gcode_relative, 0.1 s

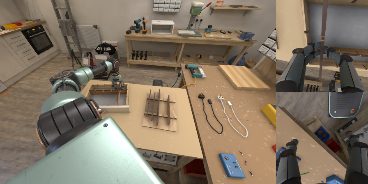R 237 -263 61, 2 -7 -100, -1 100 -7, 126, tips 0 -75 146, 12 74 147, -12 74 147. L 399 641 125, 3 -3 -100, -77 63 -4, 2, tips 0 10 145, 12 -9 146, -12 -9 146. Base. Head 49 45. Camera 105 63 721, 46 53 -71, 75 -66 0

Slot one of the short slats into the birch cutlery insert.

T2 G91 G1 X0.1 Y0.1 Z-2.0 A0.0 B0.0 C0.0 S0.0
